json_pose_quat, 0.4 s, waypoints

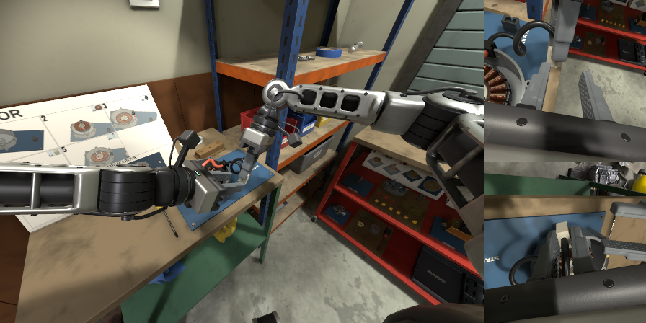R 422 -106 113, -25 42 -87, -65 59 47, 15. L 384 -62 133, 38 -76 -53, -90 -44 0, 36. Base. Head -14 40. Camera 122 -20 419, 74 -19 -65, -25 -97 0
{"right": {"position": [0.422, -0.106, 0.113], "rotation": [0.033, 0.376, -0.891, -0.252], "gripper": 0.015}, "left": {"position": [0.384, -0.062, 0.133], "rotation": [0.257, 0.743, -0.460, 0.413], "gripper": 0.036}, "base": [0.000, 0.000, 0.000], "head": [-0.250, 0.701]}

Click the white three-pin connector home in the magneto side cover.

{"right": {"position": [0.451, -0.116, 0.110], "rotation": [-0.028, 0.608, -0.768, -0.198], "gripper": 0.000}, "left": {"position": [0.384, -0.063, 0.145], "rotation": [0.258, 0.743, -0.461, 0.412]}}
